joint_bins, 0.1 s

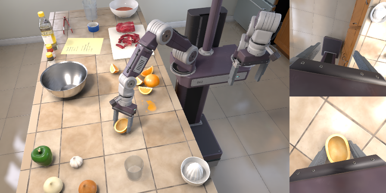R joints 59 39 100 14 24 -30, 323 -583 26, 23 -20 -95, -65 -76 0, 68. L joints -35 38 28 0 114 35, 404 -53 318, 0 0 -100, 0 -100 0, 110. Torso joints 690. Camera 1034 -604 963, -69 13 -72, 20 98 0

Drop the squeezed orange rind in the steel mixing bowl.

128 127 128 127 129 129 157 128 128 128 128 128 128 255 128
